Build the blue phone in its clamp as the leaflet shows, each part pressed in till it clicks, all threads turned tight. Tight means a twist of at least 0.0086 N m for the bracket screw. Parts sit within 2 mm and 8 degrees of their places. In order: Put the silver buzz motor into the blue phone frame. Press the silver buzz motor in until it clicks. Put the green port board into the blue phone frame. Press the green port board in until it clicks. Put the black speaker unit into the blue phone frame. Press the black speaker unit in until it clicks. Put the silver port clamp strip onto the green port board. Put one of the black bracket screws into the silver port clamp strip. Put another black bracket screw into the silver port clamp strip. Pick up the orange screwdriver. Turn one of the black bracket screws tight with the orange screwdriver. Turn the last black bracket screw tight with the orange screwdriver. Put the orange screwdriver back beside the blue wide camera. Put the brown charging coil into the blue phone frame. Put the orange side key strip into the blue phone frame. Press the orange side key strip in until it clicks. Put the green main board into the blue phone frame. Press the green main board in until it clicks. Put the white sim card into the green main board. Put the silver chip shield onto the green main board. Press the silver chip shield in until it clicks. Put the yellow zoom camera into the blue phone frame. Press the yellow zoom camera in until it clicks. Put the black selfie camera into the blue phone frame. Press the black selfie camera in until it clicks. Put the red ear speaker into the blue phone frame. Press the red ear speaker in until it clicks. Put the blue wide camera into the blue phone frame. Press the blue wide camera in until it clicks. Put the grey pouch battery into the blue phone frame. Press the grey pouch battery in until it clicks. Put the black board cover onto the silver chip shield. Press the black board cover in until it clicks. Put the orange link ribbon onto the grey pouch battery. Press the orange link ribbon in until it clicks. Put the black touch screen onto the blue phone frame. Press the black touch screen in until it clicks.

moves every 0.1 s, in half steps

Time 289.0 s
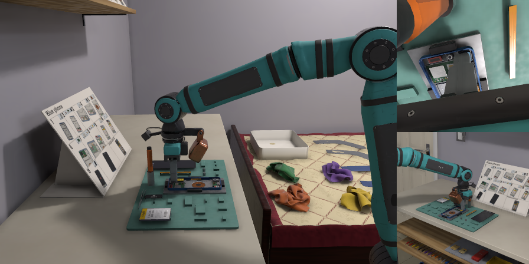C517 R480613498500600500499500600000

R502488500
R502480500
R502474496500496500500
R502478478500482500500
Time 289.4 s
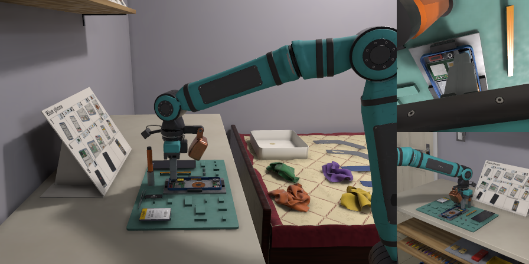C517 R480610498500600500499500600000

R498486456500462500540
R497490426500436500540
R494490401500414500540
R491490386500402500540
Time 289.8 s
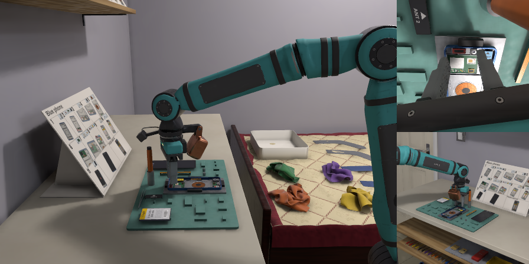C517 R479609487500600500467500594046

R489490381499398502539
R484494382499398502500
R481496383499398502500
R477500383500398500500
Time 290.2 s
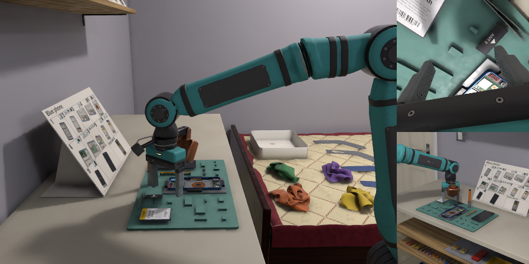C517 R476608467500600500418500557085

R476502388500400500500
R476502405500414500500
R482502428498434501500
R489500457498462500500
